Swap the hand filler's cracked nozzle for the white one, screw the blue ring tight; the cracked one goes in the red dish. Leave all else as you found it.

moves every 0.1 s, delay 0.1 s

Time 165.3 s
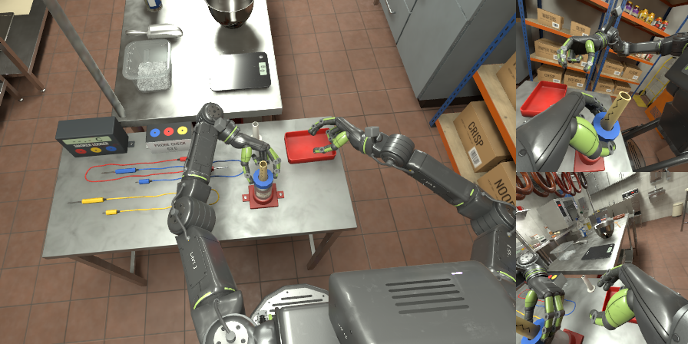C564 R540702372418557494492500600045t515517624i524577626m506577625r490540566l478539559e641692306 L501711349523557421404500473053t515488625i524421626m506420626r490460566l479461560e458685308

L499499498500499500500t503468493i498514497m500515495r500500497l500500497
L499499498t504456487i498519495m500520493
L500499498500498500500i498520496r500500497l501500497
L499499498500491500500t504457487i498523495m499523494r500500497l501499497
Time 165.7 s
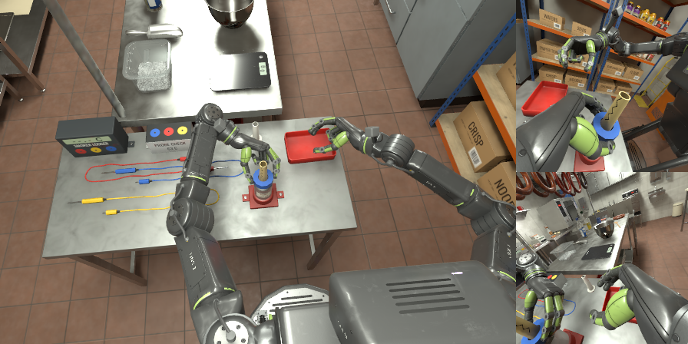C564 R540702372418557494492500600045t515517624i524577626m506577625r490540566l478539559e641692306 L501711349524557421404500472050t515487624i524422625m506421625r490460564l479461557e457686308

L498499498500483500500
L496500497500472500500r500500497l500500498e459520464
L495501495500463500500t504456486r500500497l500500498e450522449
L495501494500458500500
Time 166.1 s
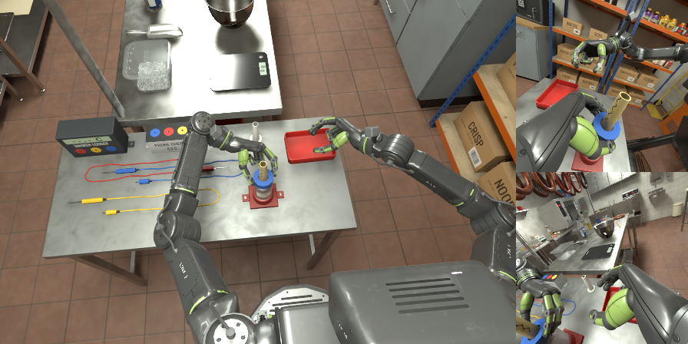C564 R540702372418557494492500600045t515517624i524577626m506577625r490540566l478539559e641692306 L501711349541557429414500449050t515487625i524423625m506422625r491460560l479460554e446691299

L495501493500457500500
L496502493500456500500m500521493r499499498l500499499
L497502493500456500500
L498501493500463500500
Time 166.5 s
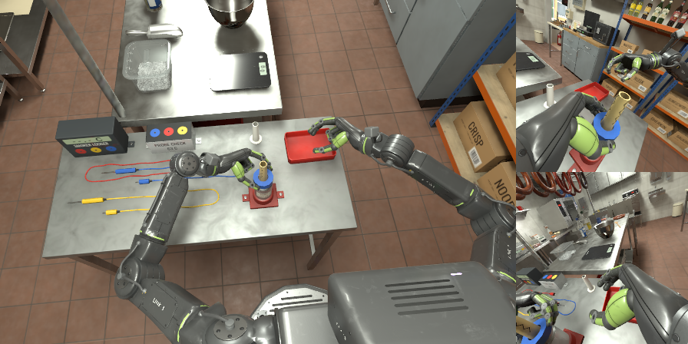C564 R539702372418557494492500600045t515517624i524577626m506577625r490540566l478539559e641692306 L500710348575558467460500408050t515487625i524423626m506422625r491460558l479460553e427697272

L500501494500471500500r500499499l500499499
L501501495500475500500
L502501494500476500500e501511482
L503501495500475500500r500498499e516535482
